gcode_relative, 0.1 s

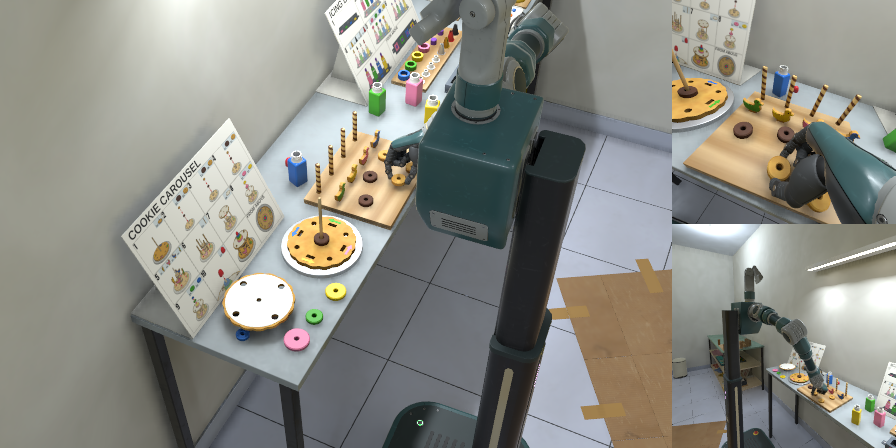R 321 -416 42, 2 41 -91, 100 -5 0, 18, tips 15 22 124, 16 68 125, 6 43 70, -10 40 62, -21 40 56. Base. Camera -202 1114 1530, 29 -63 -72, -92 -40 -2

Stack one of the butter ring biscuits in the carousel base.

G91 G1 X6.9 Y16.2 Z11.2 A0.0 B0.0 C0.0 S4.0
M100 (middle) 0.0 0.0 -1.8
M100 (ring) 0.0 0.0 -1.8
